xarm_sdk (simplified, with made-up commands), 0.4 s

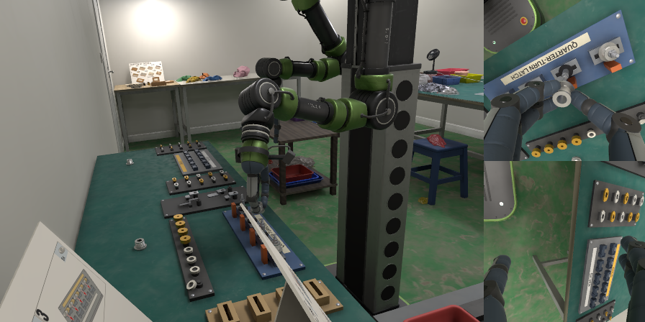R 224 -201 122, 47 6 -88, 87 12 47, 126, tips 0 -75 146, 12 74 147, -12 74 147. L 445 312 100, -2 -5 -100, 57 82 -6, 10, tips 0 14 144, 12 -13 146, -12 -13 146. Base. Camera 706 1007 450, -30 -90 -31, -94 33 -6
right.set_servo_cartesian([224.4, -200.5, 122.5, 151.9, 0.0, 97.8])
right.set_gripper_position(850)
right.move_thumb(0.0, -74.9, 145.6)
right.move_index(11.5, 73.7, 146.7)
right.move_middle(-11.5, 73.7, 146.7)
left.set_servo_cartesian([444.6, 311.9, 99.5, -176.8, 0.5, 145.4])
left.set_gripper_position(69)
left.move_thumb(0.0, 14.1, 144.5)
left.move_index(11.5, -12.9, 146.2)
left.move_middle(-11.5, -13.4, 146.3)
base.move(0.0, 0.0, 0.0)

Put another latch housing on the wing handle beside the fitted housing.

right.set_servo_cartesian([224.8, -200.7, 122.4, 151.8, 0.0, 97.8])
right.move_index(11.5, 73.6, 146.8)
right.move_middle(-11.5, 73.6, 146.8)
left.set_servo_cartesian([437.3, 317.2, 86.1, -177.2, 0.1, 147.9])
left.set_gripper_position(0)
left.move_thumb(0.0, 6.8, 141.6)
left.move_index(11.5, -6.4, 144.2)
left.move_middle(-11.5, -6.4, 143.9)
